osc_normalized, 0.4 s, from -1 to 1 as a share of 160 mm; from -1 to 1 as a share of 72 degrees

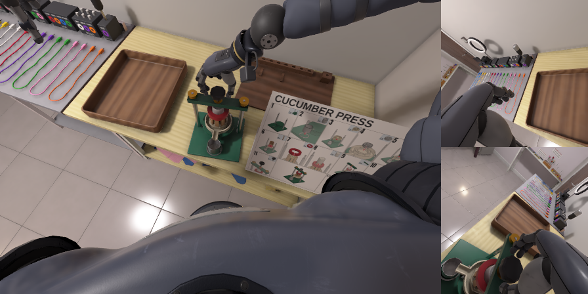R 467 -78 231, 0 -1 -100, 45 89 0, 52, tips 15 13 124, 24 80 125, 6 80 125, -10 40 65, -21 40 59. L 551 270 430, 1 0 -100, -97 -26 -1, 96, tips 15 12 123, 21 -106 124, 4 -106 125, -13 -107 122, -28 -104 102. Base. Head -12 66. Camera 108 -11 654, 40 -9 -91, -21 -98 0

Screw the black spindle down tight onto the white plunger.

[0.000, 0.000, 0.002, -0.001, 0.001, 0.378, -0.09, 0.000, 0.000, 0.000, 0.000, 0.000, 0.000, 0.000, 0.000, 0.000, 0.000, 0.000, 0.000, 0.000, 0.000, 0.000, 0.000, 0.000, 0.000, 0.000, 0.000, 0.000, -1.00, 0.000, 0.000, 0.000, 0.000, 0.000, 0.000, 0.000, 0.000, 0.000, 0.000, 0.000, 0.000, 0.000, 0.000, 0.000, 0.000, 0.000, 0.000, 0.000, 0.000]
